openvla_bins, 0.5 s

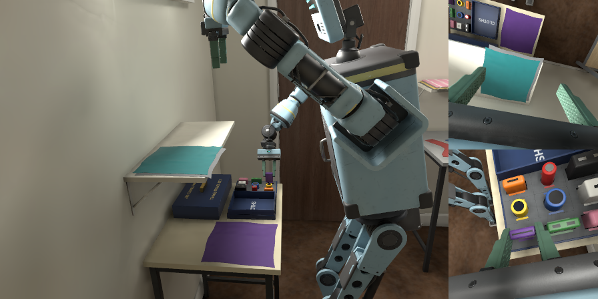R 217 119 1583, -4 97 -24, -98 1 20, 35. L -13 -259 963, 7 93 35, -17 36 -92, 110. Base. Camera 751, -8 -93 -35

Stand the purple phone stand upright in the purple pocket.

129 131 127 128 126 128 76 128 128 128 128 128 128 255 128 128 128
